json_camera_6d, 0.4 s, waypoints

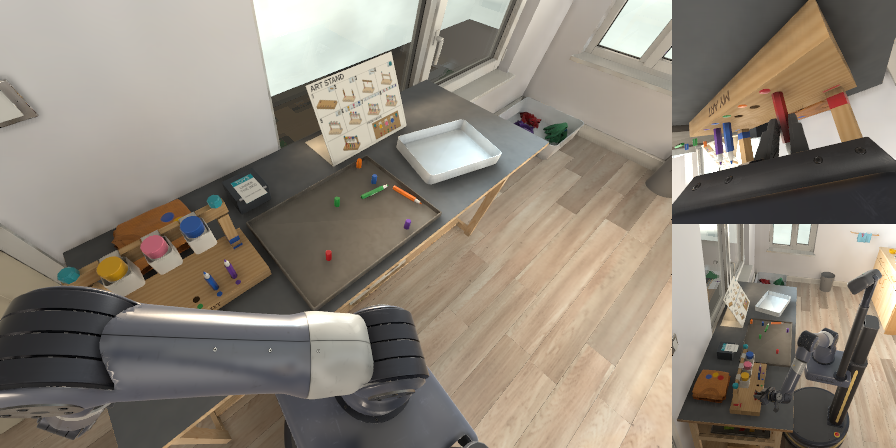R -455 234 686, -12 -31 94, -99 13 -9, 16. Base. Camera 784, 0 -60 -80
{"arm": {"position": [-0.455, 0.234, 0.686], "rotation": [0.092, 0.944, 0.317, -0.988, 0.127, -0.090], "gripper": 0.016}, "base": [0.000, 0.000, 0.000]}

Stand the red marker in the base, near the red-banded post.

{"arm": {"position": [-0.454, 0.238, 0.692], "rotation": [0.093, 0.944, 0.317, -0.988, 0.127, -0.090], "gripper": 0.008}, "base": [0.000, 0.000, 0.000]}
